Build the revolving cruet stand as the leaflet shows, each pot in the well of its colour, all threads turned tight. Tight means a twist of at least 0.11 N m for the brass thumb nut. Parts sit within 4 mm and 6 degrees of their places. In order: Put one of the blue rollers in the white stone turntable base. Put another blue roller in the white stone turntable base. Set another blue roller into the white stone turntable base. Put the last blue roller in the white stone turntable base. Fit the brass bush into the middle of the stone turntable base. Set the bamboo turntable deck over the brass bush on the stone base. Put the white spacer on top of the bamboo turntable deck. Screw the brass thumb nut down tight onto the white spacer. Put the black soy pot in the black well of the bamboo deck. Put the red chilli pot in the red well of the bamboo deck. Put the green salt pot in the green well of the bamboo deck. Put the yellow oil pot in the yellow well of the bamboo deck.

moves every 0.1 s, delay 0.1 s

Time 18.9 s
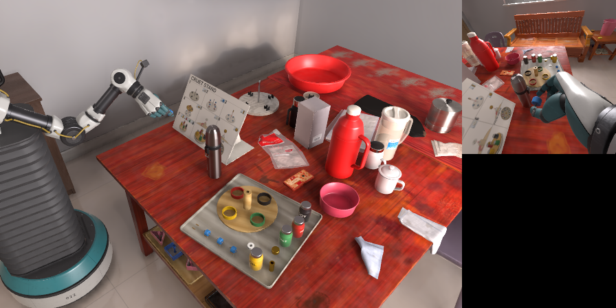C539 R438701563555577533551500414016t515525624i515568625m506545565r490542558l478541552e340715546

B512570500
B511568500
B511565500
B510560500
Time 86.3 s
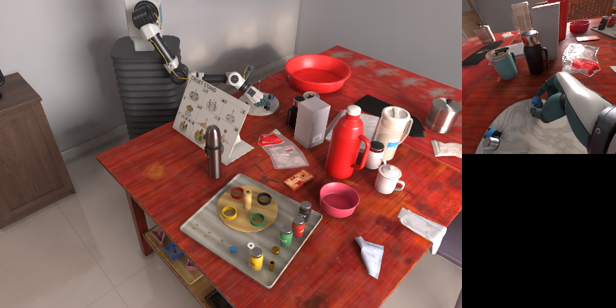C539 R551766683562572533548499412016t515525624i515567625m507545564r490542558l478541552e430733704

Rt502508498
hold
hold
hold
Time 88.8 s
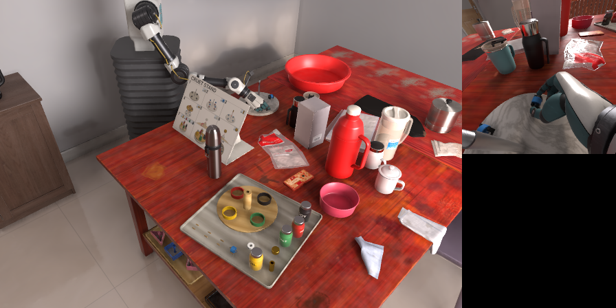C539 R551773683561572533549499413018t515524624i515569625m507545564r490542558l478541552e431733704

R487479493m500499505l501498503
R490462493500503500500t500498500m500500506r500497504l500499503
R498449496501506499500m500500506r500497504l501498503
R505439498501508498500m500500505l501498503
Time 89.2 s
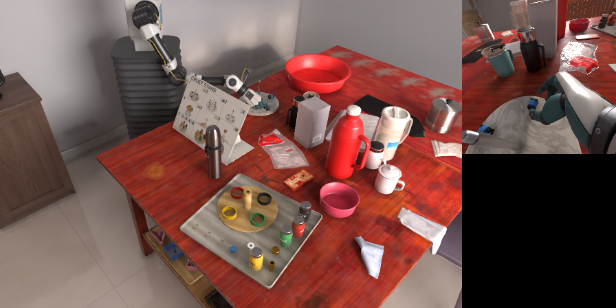C539 R548767681562572533548499412026t515519624i515575625m507544569r490541560l478540555e427735702

R508439500501508498500r500500502l501499503
R510437499500508499500r500500502
R510437498500508501500
R511437494498508504500r500501501l500500501
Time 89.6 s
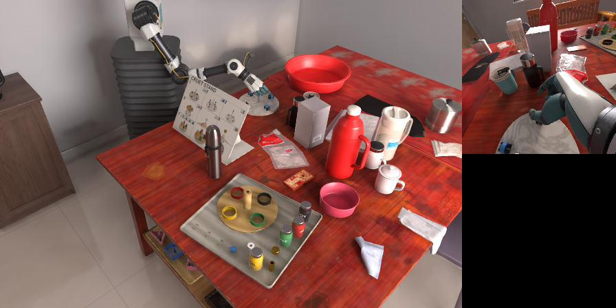C539 R551743680566570527538500407026t515519624i515575625m507544574r490539564l479539558e433732704

R514440490497508507500r500501501l500500501
R522446482497507509500r500501501l500500501
R529455475498507509500
R535465469498506506500
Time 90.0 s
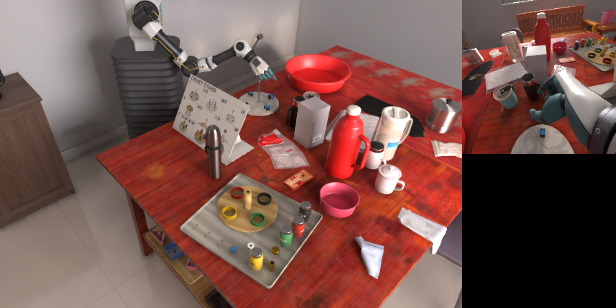C539 R557721675563576518528500404026t515519624i515575625m507544574r490540565l479539559e448720705

R537473468499505504500
R533480466499504501500
R529483466
R522488463
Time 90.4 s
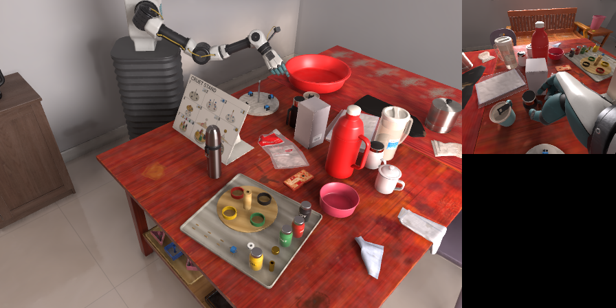C539 R573709660559580512520500402026t515519624i515575625m507544574r490540566l479539559e466695699

R514489455500497498500
R504492446501494496500
R493495443501491495500
R485497447501490495500
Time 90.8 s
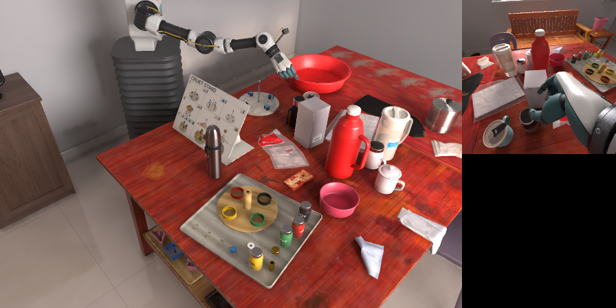C539 R578706645560579515524500403026t515519624i515575625m507544574r490540566l479539559e469683692

R483499458501491495500
R486498472501493496500
R492498488500496498500
hold
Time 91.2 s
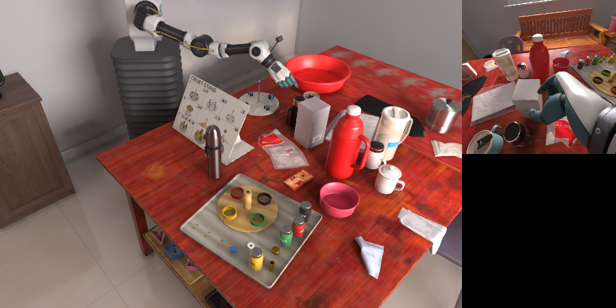C539 R574706627562575523535500406026t515519624i515575625m507544574r490540566l479539559e465683680

hold
hold
hold
R497498501
